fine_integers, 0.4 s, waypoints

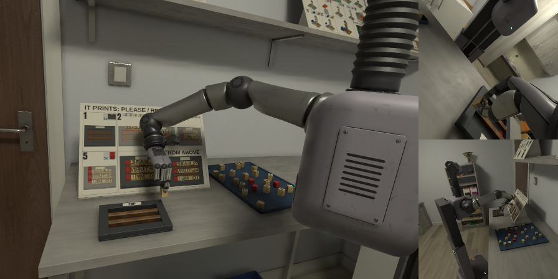R 488 -87 71, -14 9 -99, -82 55 16, 8, tips 13 25 104, 13 52 105, 6 38 52, -8 36 47. Base. Camera 74 439 379, 46 -86 -23, -86 -49 10
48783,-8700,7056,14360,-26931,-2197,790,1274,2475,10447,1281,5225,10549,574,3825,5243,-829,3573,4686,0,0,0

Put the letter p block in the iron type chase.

50620,-5993,6212,13619,-27340,-2462,0,1369,3583,10140,1487,4073,10193,573,3827,5234,-827,3577,4678,0,5,3
